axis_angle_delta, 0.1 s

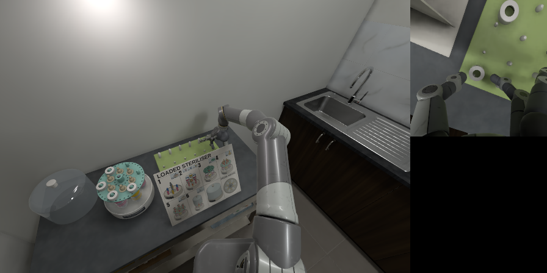R 741 58 73, -13 12 -98, 69 73 0, 52, tips 0 -39 176, 30 125 157, 0 36 178, -30 125 157. Base. Camera 22 155 906, 71 -1 -70, -2 -100 0

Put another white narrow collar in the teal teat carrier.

position: -0.1 -0.2 -0.5; rotation: -0.50 -0.80 -0.33 0.2; gripper: 5.2; thumb: 0.0 0.0 0.0; index: 0.0 -0.1 0.0; middle: 0.0 0.0 0.0; ring: 0.0 0.0 0.0
base: 0.0 0.0 0.0
